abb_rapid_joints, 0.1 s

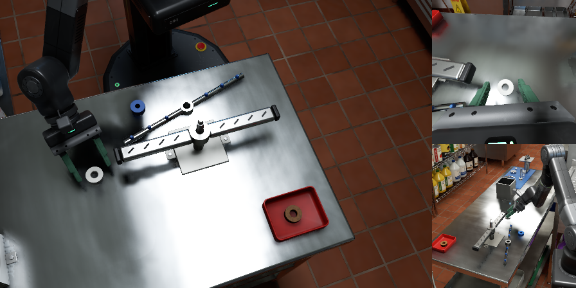R joints 62 58 93 -98 -38 -135, 472 -454 40, 68 3 -73, 4 -100 0, 62. Torso joints 479. Camera 894 -469 985, -32 28 -90, 52 85 8
MoveAbsJ [61.6,57.8,92.9,-98.4,-38.4,-135.0], vmax, fine, tool0;
g_MoveTo 61.7;
Set_torso [478.8];

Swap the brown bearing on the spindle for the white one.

MoveAbsJ [61.1,60.1,92.1,-96.4,-38.0,-137.1], vmax, fine, tool0;
g_MoveTo 21.7;
